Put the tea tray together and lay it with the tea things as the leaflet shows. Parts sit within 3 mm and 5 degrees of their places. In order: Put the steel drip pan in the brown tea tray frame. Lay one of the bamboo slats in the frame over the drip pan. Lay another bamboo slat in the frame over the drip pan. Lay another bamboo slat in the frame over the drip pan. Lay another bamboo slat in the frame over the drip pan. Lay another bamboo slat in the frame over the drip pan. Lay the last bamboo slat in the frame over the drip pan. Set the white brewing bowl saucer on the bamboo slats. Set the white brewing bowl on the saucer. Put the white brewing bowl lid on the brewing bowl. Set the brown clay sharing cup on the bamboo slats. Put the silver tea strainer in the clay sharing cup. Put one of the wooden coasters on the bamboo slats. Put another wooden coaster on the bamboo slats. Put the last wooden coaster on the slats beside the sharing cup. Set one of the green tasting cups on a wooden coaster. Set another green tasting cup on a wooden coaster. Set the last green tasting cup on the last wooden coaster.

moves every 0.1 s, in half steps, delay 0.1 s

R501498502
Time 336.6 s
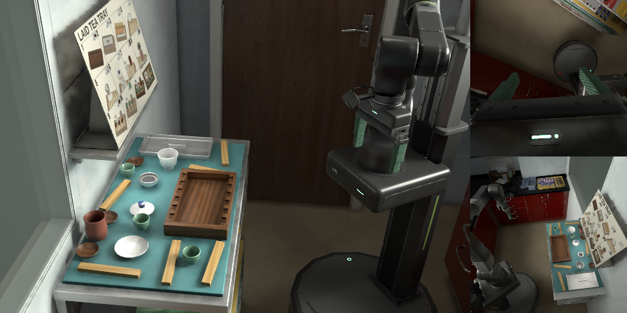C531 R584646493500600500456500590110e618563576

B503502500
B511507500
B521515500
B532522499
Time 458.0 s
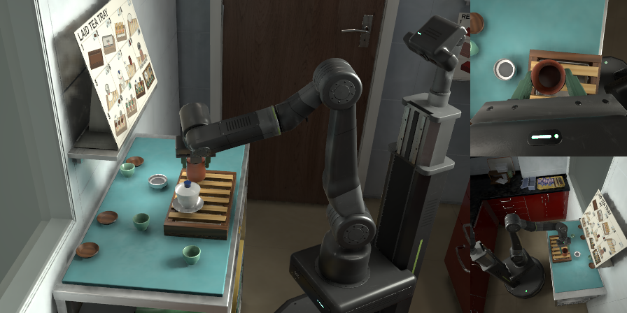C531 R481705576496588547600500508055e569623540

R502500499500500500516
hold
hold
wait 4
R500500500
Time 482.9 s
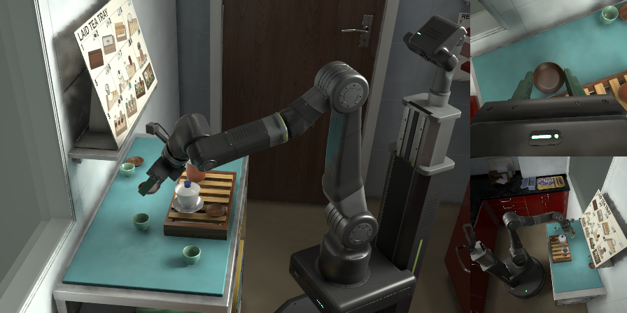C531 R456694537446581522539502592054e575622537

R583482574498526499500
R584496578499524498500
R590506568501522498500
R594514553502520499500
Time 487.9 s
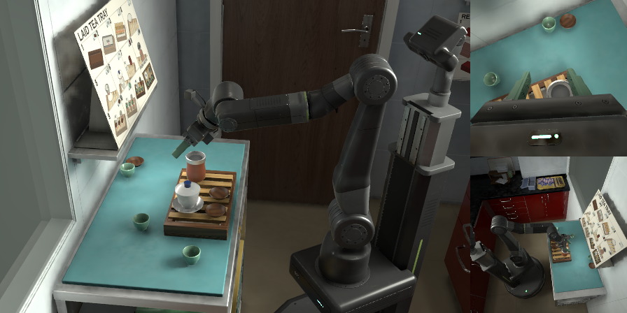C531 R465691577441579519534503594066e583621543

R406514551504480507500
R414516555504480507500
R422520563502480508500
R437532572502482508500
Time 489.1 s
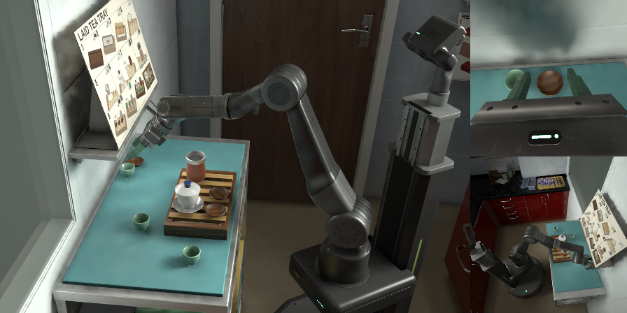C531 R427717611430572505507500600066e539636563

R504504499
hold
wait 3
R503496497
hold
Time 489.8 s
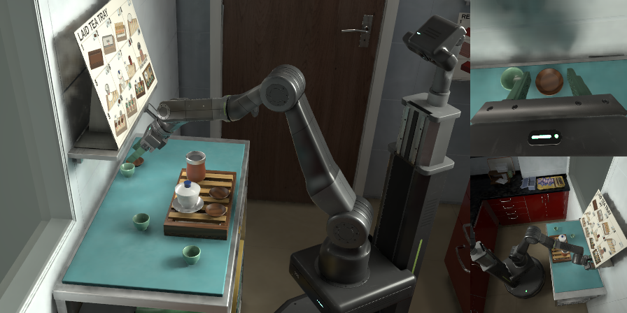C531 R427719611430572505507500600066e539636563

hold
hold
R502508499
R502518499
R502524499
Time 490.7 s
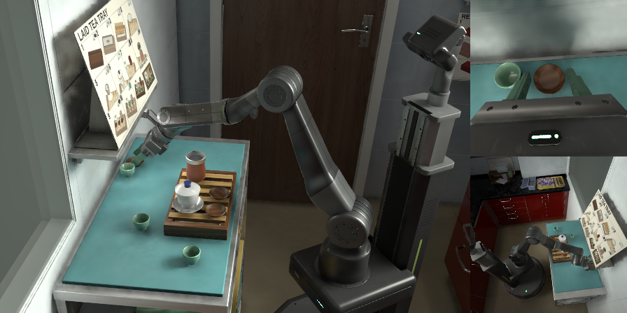C531 R427724611430572505507500600066e537637564

hold
R502498499502500501460
R502498499502500501460
R501498498500500500460
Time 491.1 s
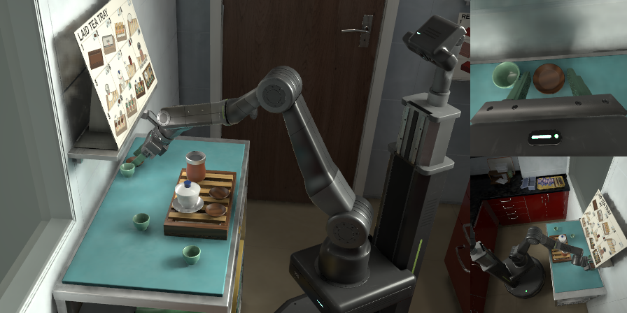C531 R427725611430571505507499600066e537637564

R501496498500500500460
R502498499500500500490
R502498499500500500490
R502498499500500500490
hold
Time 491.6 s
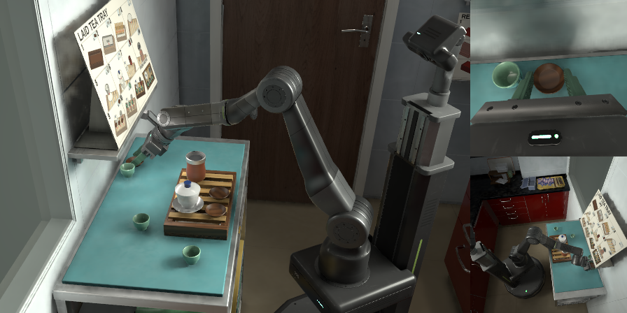C531 R427725611430571505507500600054e537637564

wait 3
R502484499
R502468499
R505444496
R510426493500498500500
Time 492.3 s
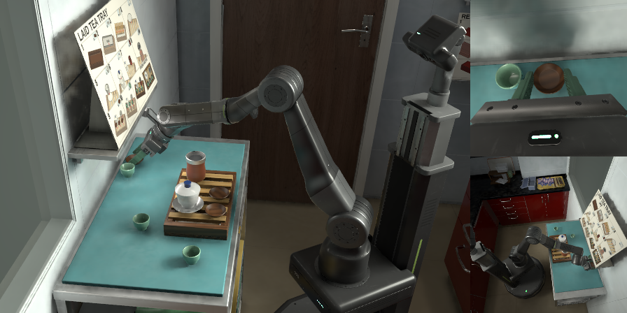C531 R427720611430571505507500600054e540636563

R530416481500496500500
R550420471500494500500
R565428459500492500500
R572440453500488500500
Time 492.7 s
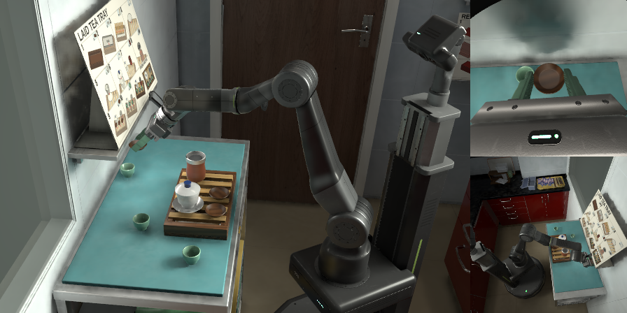C531 R435703606430571503504500600054e553629557

R577452447500484500500
R582466446499482498500
R589478446499480498500
R594486451499478498500
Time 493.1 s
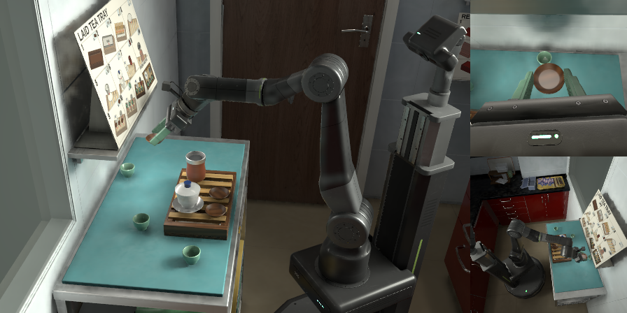C531 R451694595430571495492499600054e571623551

R599486460500474500500
R601484468500470500500
R602486480499468498500
R603492488499466498500
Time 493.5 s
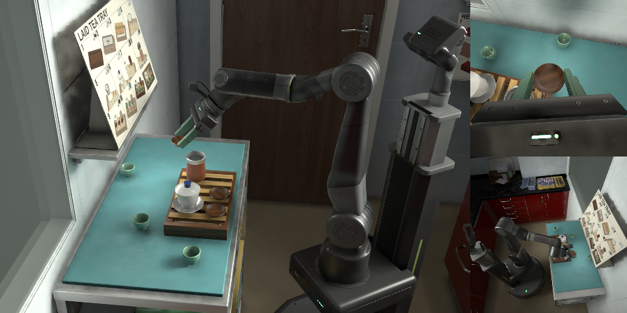C531 R473691587432571482473499596054e586620545

R601504482499464498500
R596520471499464498500
R577540456500464500500
R557556443500464500500
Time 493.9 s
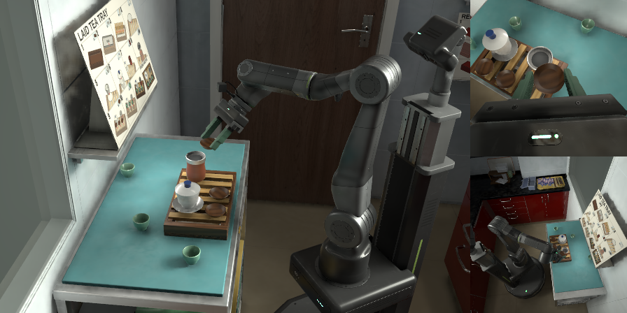C531 R494693582439572465449499586054e593620541

R530566446499466498500
R513566459499470498500
R504554478499482498500
R502536491500494500500
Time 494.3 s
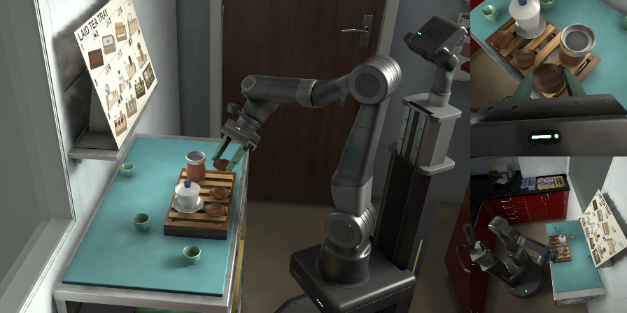C531 R499707572450572452431500572054e589620544

R501518498
hold
R500500500
hold
hold
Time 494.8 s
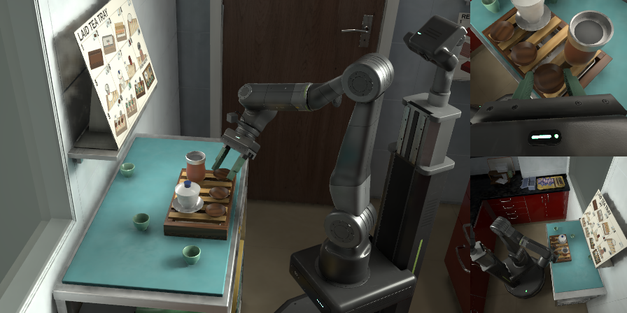C531 R499710572450572452430500572054e588620545

hold
hold
R498500501
hold
R499500498
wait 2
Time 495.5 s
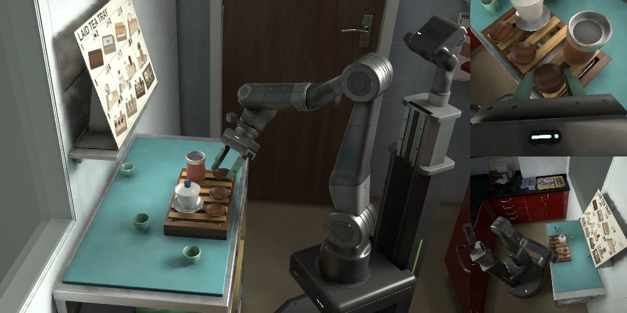C531 R499711572450572452430500572054e588620545

R500508500
R501514498501500498500
R501514498
R499510498
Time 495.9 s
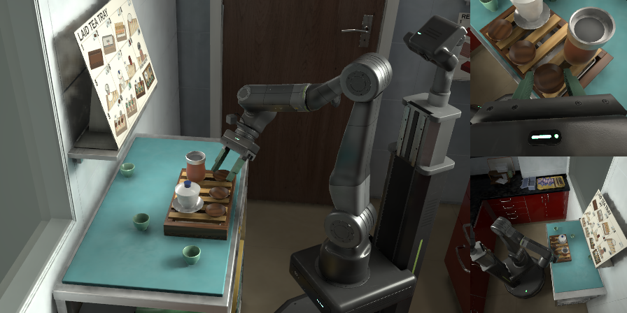C531 R499712572451572452430500572054e587620546

R500508500
R502506499
hold
hold
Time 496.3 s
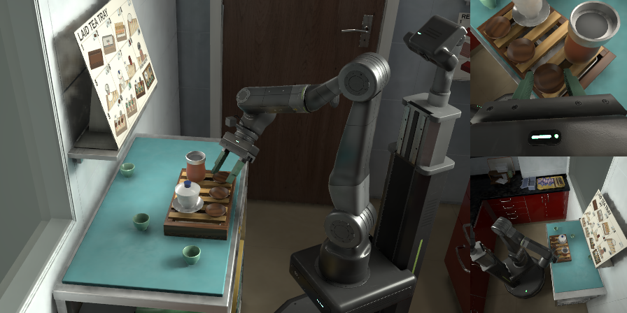C531 R499714572450572452430500572054e586620546

R501502498502498499514
R501502498502498499512
hold
hold
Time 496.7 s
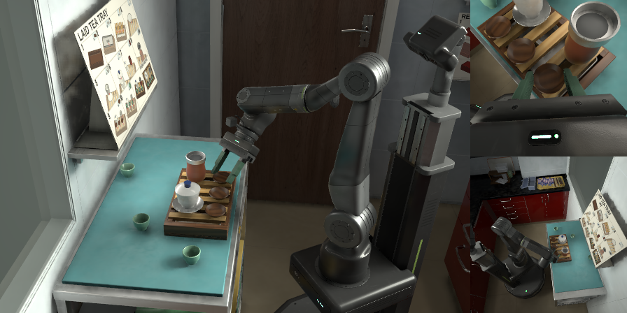C531 R499714572450572452430499571057e586620546

hold
hold
R500500500
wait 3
R501486498
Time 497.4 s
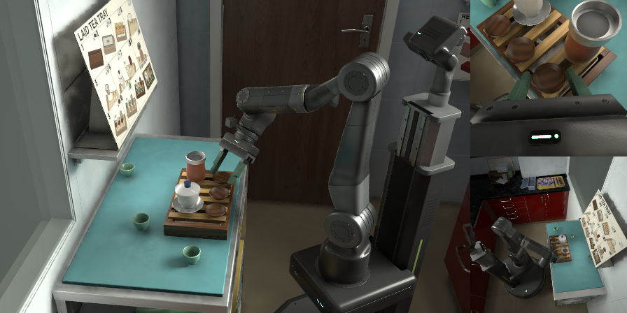C531 R499714572451572452430499571066e586620546

R503472495499502498500
R511462474504504491500
R519460449510506485500
R522470421513508480500
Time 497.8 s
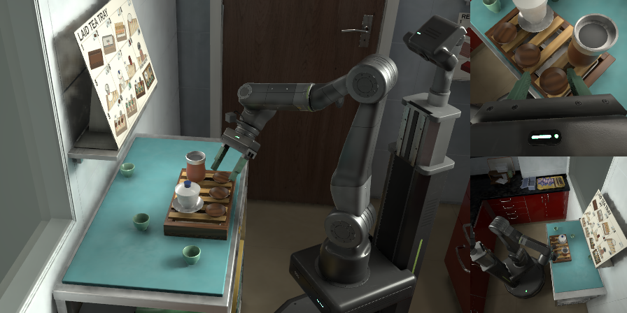C531 R501707566454577456432501573066e594620541

R519484405514508475500
R513494399516510475500
R505496399516510475500
R497498399514510475500
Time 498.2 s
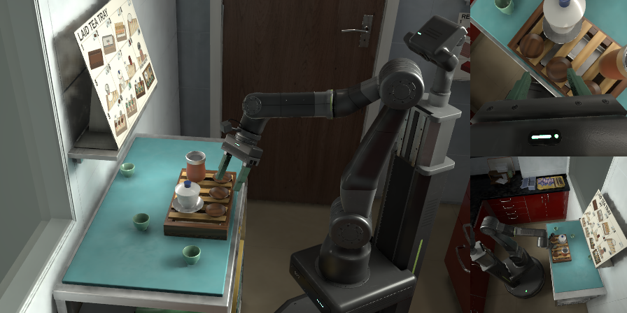C531 R504705545467589468438505578066e608621541

R485500400514512477500
R475500403515512479500
R467500403515510479500
R461502405513510480500
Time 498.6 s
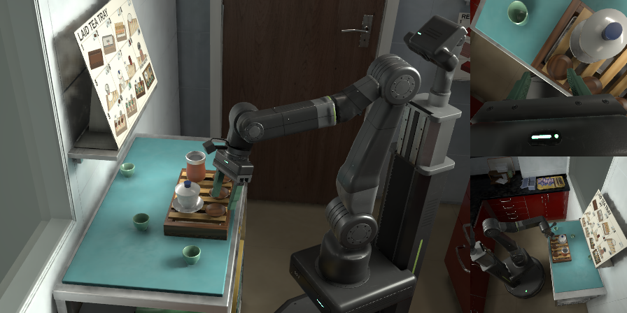C531 R499705524480596482445505583066e599620544

R456506409514510482500
R451512414514510482500
R448518417514510484500
R451530429512508484500
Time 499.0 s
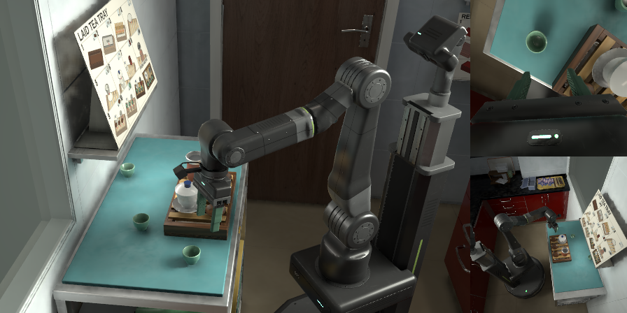C531 R489707505493600494452502588066e578621535

R459538443511508487500
R472538468508506492500
R489528489
R498514501500500500500
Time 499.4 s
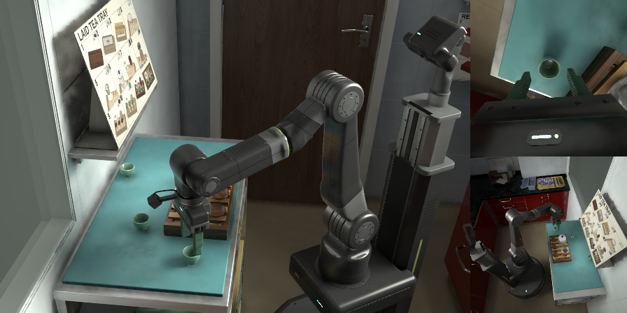C531 R482715497500600500456500590066e565625526

hold
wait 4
R502498501
R503498503
hold
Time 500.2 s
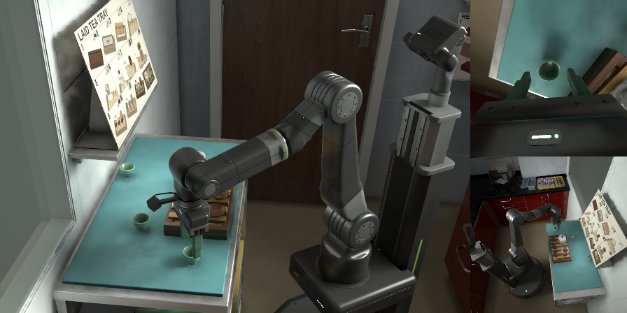C531 R482715498500600500456500590066e565625526

hold
hold
R502514499
R502528501
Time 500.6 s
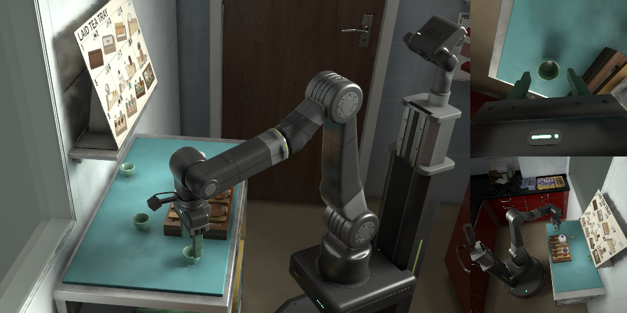C531 R482716498499600500456500590066e564625526

R502534501
R501530502
R500522500
R502512499
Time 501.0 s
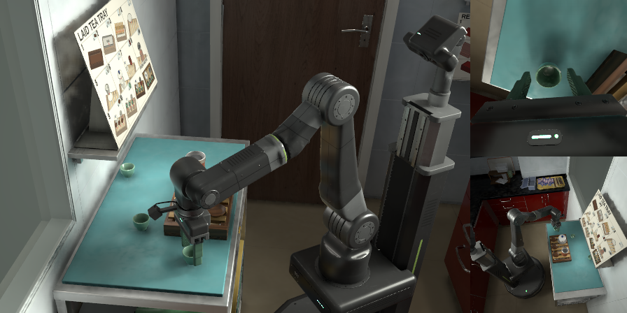C531 R482723498500600500456500590066e562626525

R502504499
hold
hold
R501498502500500500460
R501498502500500500460
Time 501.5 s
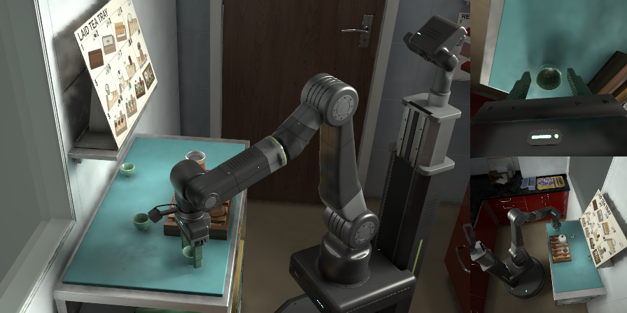C531 R482724498500600500456500590066e562626525

R502498501500500500460
R502500499500500500460
R502500499500500500490
R500498500500500500490
R501498502500500500490
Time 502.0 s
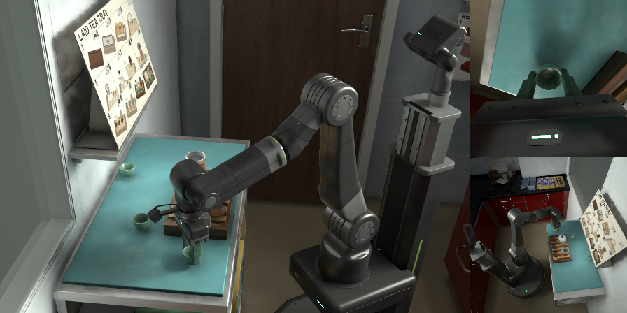C531 R482723498500600500456500590044e562626525

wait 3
R502500499
hold
hold
R502486501
R503472503
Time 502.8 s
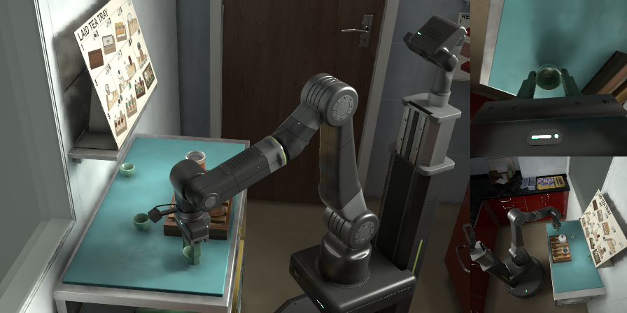C531 R482723498500600500456500590044e562626525

R510456522
R519448545500502500500
R527448567
R533456580500502500500
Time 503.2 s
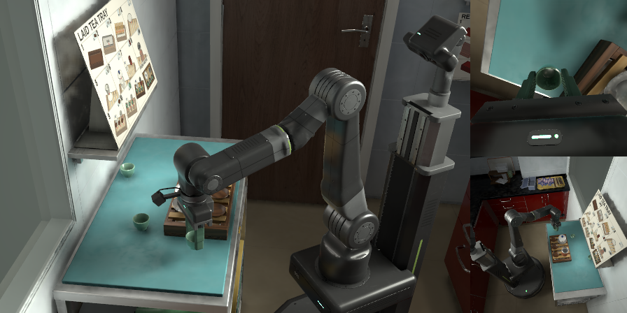C531 R486713506500600500457500590044e570623531

R537464587
R537470589502502499500
R534478584
R532484576
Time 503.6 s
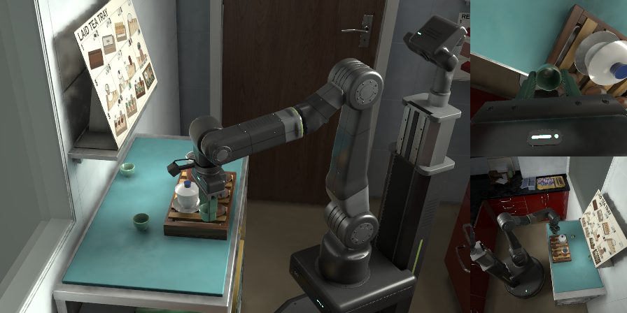C531 R493706525499600500458500591044e581621538

R523494554
R513502532502502499500
R506504513
R501502504500500500500
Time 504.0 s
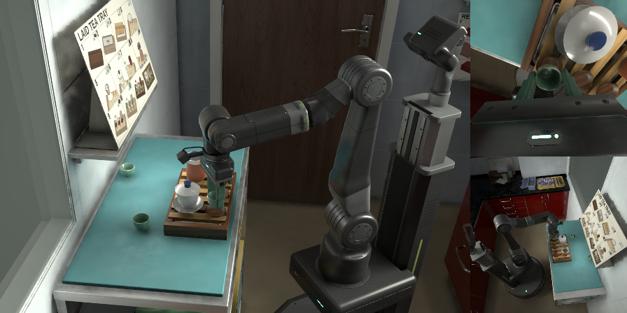C531 R497706533500600501459499591044e585620540

R500500500
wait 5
R500500500
hold
hold
hold
R502508499
R502518499
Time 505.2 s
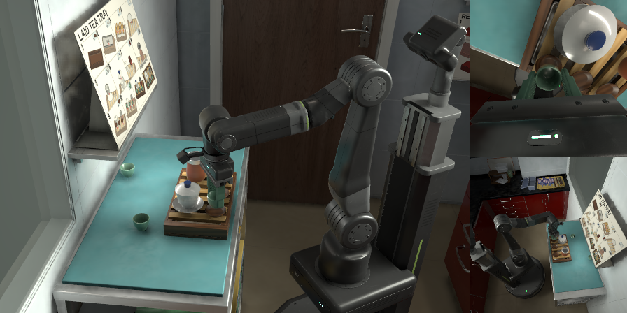C531 R496706533500600500458499591044e585620540

R500520500
R500518500
R502514499
R502510499
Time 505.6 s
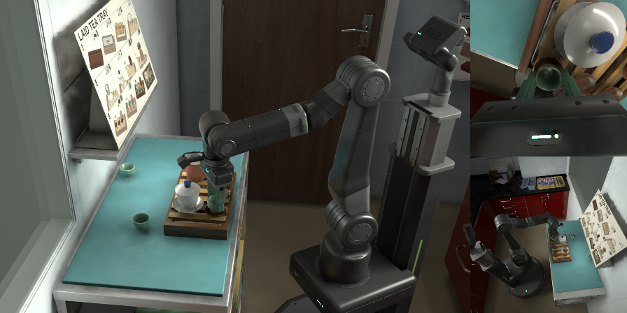C531 R497711533500600500458500591044e583621540

R500506500
R500504500
hold
hold
R500504500500500500516
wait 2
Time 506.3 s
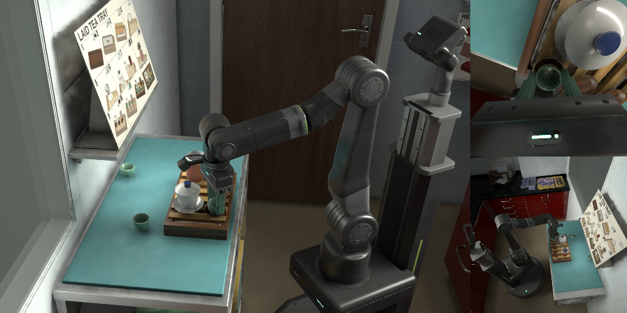C531 R497712533500600500458500591044e583621540

hold
hold
hold
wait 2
R502486499
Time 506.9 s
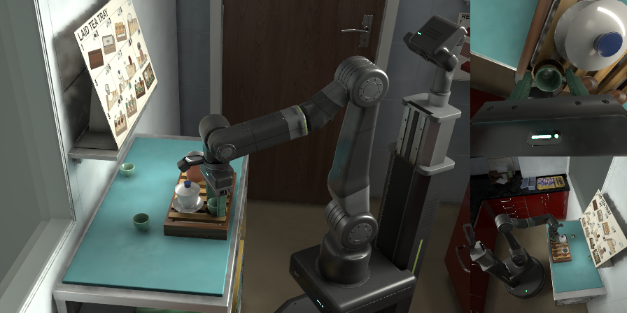C531 R496712533500600500458500591060e583621540

R500470500
R500444500501504502500
R492426500501508502500
R466422497502516506500
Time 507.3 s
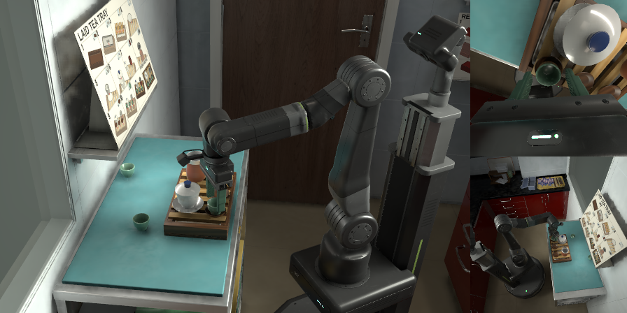C531 R496703533499600501460499592060e586620540

R436434495500526508504
R413456493500530508500
R401474495500530508500
R394490492501530510500
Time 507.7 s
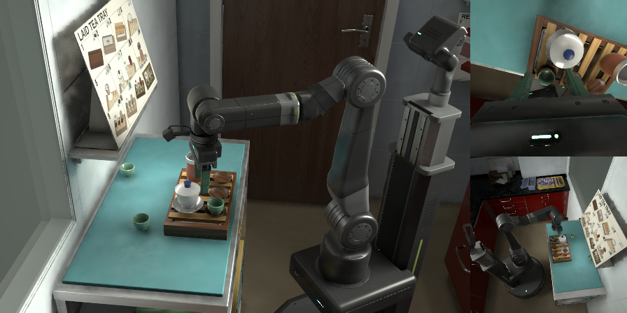C531 R481691532494600502478497597060e574622538

R394500492499530511500
R396514494499530511500
R401528495499530513500
R415550495497530513500
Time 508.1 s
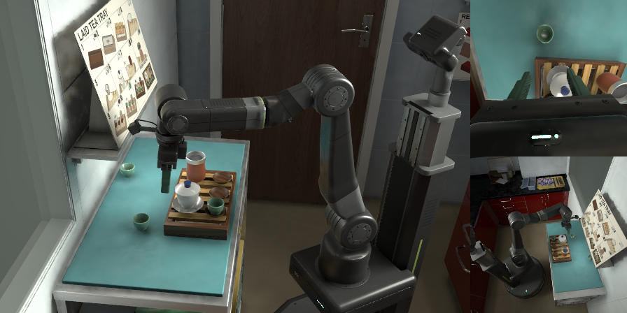C531 R459692531487599504501496600064e556627533

R432568496497528511500
R458580497497524511500
R481580499498520509500
R498560499497512505500
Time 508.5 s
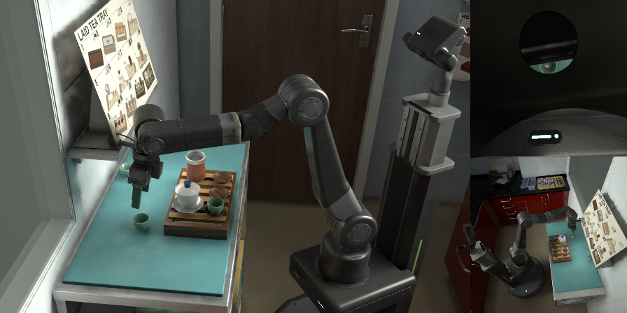C531 R446707530481598505521499598064e547631531

R502538499499504502500
R504518501
hold
hold
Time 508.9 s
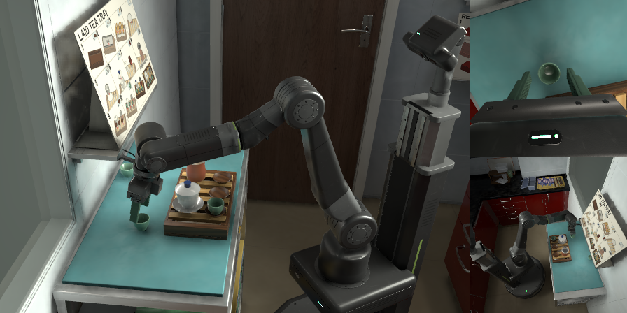C531 R445715530480598505524500597064e546631531

hold
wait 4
R502512499
R502526499
R502532499
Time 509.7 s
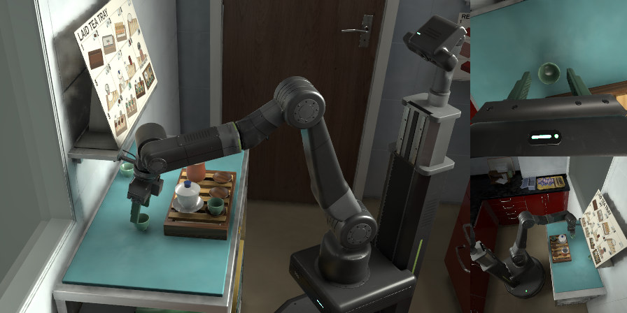C531 R445717530480598505524500597064e545631531

R504528501
R502520501
R502512501
R502506499
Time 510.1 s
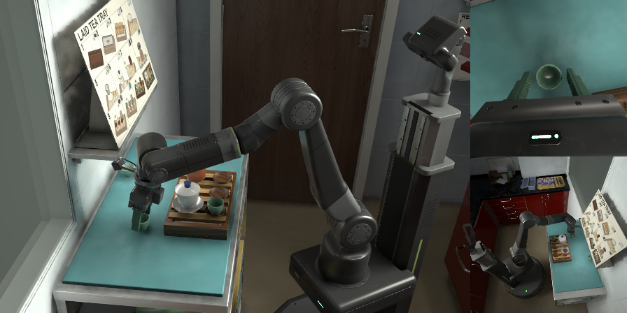C531 R446722530480598505524500597064e544632531

hold
hold
R502498499500500500460
R502498501500500500460
R502498501500500500460
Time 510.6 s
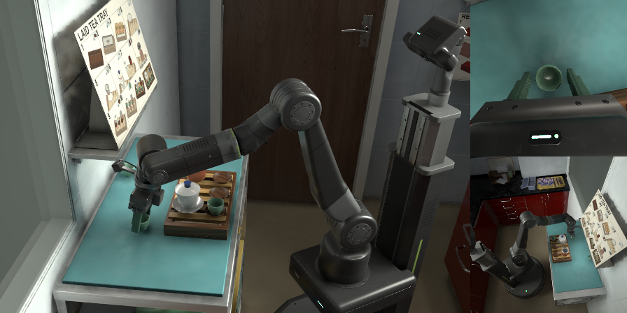C531 R446723530480598505524500597064e544632531

R502498499501500502460
R502498499501500502490
R502498499500500500490
R500498500500500500490
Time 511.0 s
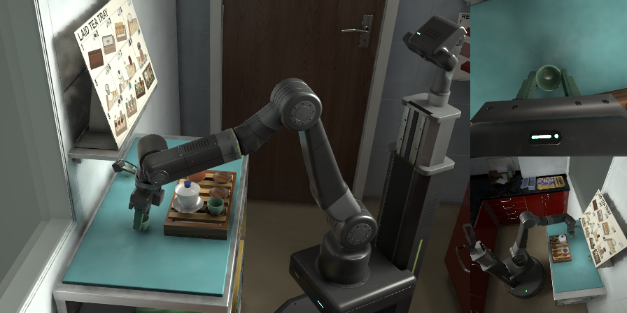C531 R446723530479598505524500597044e544632531

hold
R502498501
hold
hold
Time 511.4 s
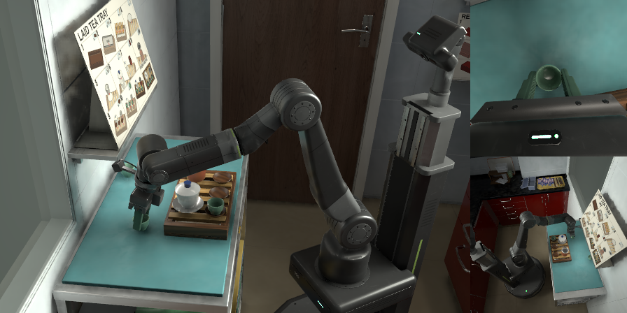C531 R446723530479598505524500597044e544632531

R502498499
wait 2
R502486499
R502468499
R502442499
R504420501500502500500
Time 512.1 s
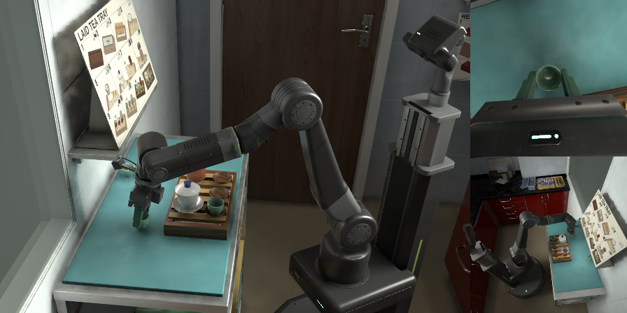C531 R446718530479598505524500597044e546631531

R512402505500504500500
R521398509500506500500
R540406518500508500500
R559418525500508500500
